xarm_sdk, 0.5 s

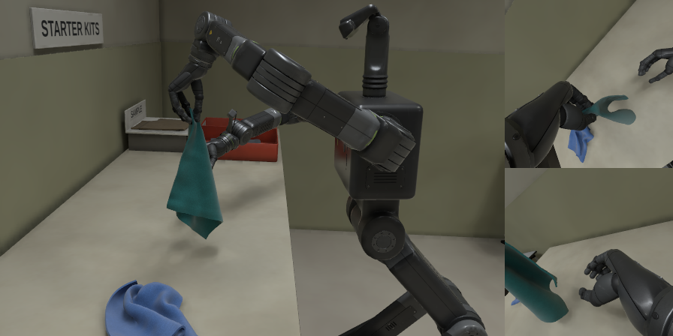R 489 -106 184, 3 87 -49, 100 -4 0, 28, tips 15 25 124, 21 68 125, 4 68 125, -12 69 121, -27 71 109. L 482 88 382, -23 6 -97, -95 20 24, 0, tips 15 -39 125, 25 -51 126, 5 -52 127, -12 -47 121, -27 -49 109. Base. Camera 320 1231 602, 1 -96 -29, -100 -2 4
right.set_servo_cartesian([489.1, -105.6, 183.9, -179.5, -60.7, 87.4])
right.set_gripper_position(252)
right.move_thumb(15.3, 24.9, 124.3)
right.move_index(21.2, 68.5, 125.1)
right.move_middle(3.9, 68.2, 124.9)
right.move_ring(-12.1, 68.7, 121.4)
right.move_little(-27.2, 70.8, 109.3)
left.set_servo_cartesian([481.9, 88.0, 382.2, 166.3, 0.5, -101.9])
left.set_gripper_position(0)
left.move_thumb(15.0, -38.7, 124.9)
left.move_index(24.6, -51.1, 126.0)
left.move_middle(4.6, -51.6, 126.8)
left.move_ring(-12.2, -46.9, 121.4)
left.move_little(-27.2, -48.9, 109.3)
base.move(0.0, 0.0, 0.0)

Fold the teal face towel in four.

right.set_servo_cartesian([481.3, -88.1, 181.5, -179.6, -61.5, 77.4])
right.set_gripper_position(251)
right.move_thumb(15.2, 25.7, 124.1)
right.move_index(21.1, 68.2, 125.1)
right.move_middle(4.0, 67.8, 125.1)
right.move_ring(-12.1, 68.0, 121.4)
right.move_little(-27.5, 70.7, 109.1)
left.set_servo_cartesian([479.9, 89.5, 383.1, 166.9, 0.5, -92.8])
left.move_thumb(17.4, -63.2, 114.4)
left.move_index(19.8, -37.4, 120.5)
left.move_middle(4.9, -43.0, 122.3)
left.move_ring(-12.2, -46.8, 121.4)
left.move_little(-27.2, -48.6, 109.3)
base.move(0.0, 0.1, 0.0)
